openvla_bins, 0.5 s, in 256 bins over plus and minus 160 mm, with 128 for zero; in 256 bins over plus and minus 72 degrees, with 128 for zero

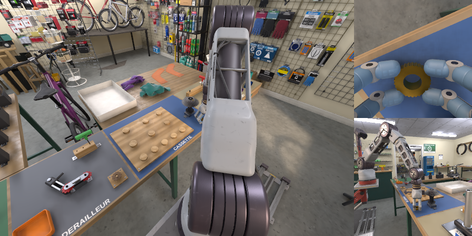R 181 19 924, 0 75 66, -93 24 -27, 24, tips 18 -21 130, 18 20 130, -18 18 130, -18 -19 130. Base. Camera 631, 0 -75 -67

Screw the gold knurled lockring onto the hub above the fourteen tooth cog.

125 87 94 128 128 128 20 128 128 128 128 128 128 128 128 128 128 128 128 128 128 128
